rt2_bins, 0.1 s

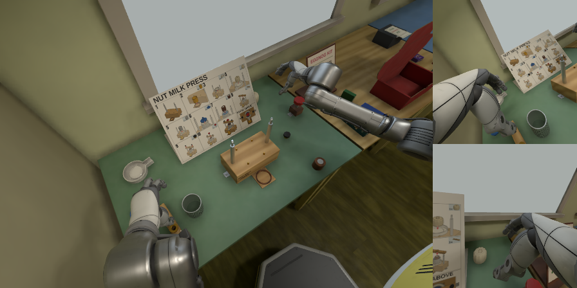R 773 -225 180, 43 28 -86, 82 -53 24, 80, tips 11 3 134, 26 99 135, 7 99 135, -11 43 72. L 487 377 237, 23 -21 -95, -97 4 -25, 77, tips 11 -4 133, 25 -98 135, 6 -98 135, -11 -44 71. Base. Camera 238 307 789, 53 -20 -83, -46 -89 -7

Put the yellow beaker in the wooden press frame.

0 142 135 119 124 131 137 59 128 128 128 128 128 128 128 128 128 128 128 128 118 139 116 139 130 127 65 128 128 128 128 128 128 128 128 128 128 128 128 128 128 128
